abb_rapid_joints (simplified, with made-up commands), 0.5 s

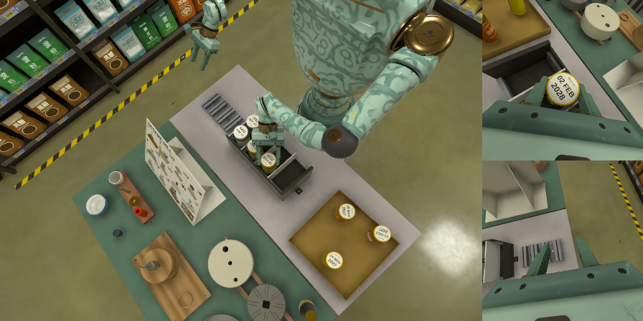R joints 34 86 -60 132 44 -58 -96, 410 -366 216, 64 0 -77, 1 -100 0, 50. L joints 76 10 -110 93 86 -128 4, 465 108 146, 48 50 -72, 72 -69 0, 55. Torso joints 430. Base. Camera 656 395 1173, -11 -33 -94, -76 64 -13
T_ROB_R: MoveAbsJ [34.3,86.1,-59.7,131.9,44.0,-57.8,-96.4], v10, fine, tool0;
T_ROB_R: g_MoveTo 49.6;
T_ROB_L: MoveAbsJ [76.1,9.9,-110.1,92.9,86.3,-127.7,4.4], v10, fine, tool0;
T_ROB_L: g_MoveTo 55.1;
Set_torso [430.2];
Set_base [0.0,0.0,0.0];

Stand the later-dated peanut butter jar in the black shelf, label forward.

T_ROB_L: MoveAbsJ [76.0,9.7,-110.2,92.6,86.5,-127.8,4.3], v10, fine, tool0;
T_ROB_L: g_MoveTo 70.1;
Set_base [0.1,0.0,0.0];
